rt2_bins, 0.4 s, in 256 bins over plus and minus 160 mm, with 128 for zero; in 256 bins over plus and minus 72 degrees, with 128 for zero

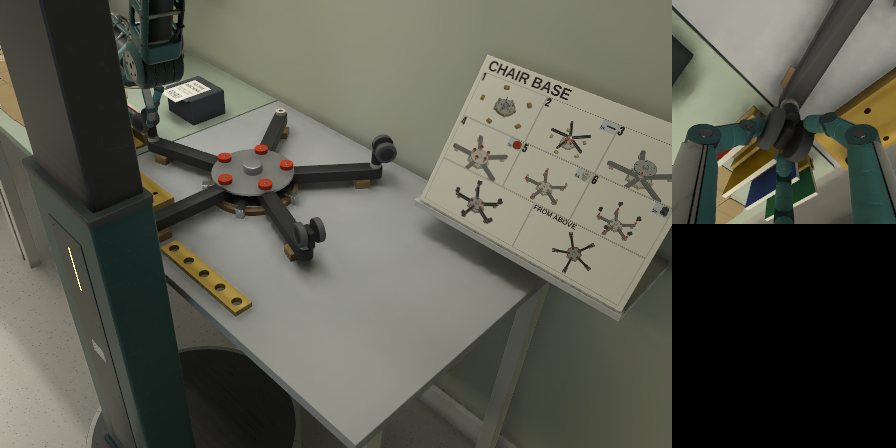R 202 399 889, -1 0 -100, -95 -31 1, 48, tips 0 -30 151, 29 17 151, -29 17 151. Base. Camera -444 -884 1640, 57 55 -61, 71 -70 4

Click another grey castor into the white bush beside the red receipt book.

0 128 125 116 126 130 128 198 128 127 129 129 129 129 129 128 128 128 128 128
